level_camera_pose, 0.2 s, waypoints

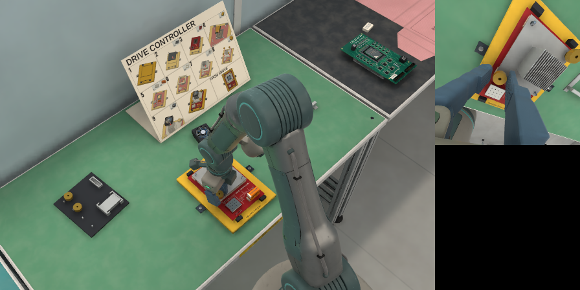R 18 1224 752, 5 99 9, 52 -11 85, 31. Base. Camera 1273, 0 80 60, 100 -1 0
R505806438505599509552489585031 B500500500

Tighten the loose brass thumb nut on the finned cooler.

R503806439501599511514489599031
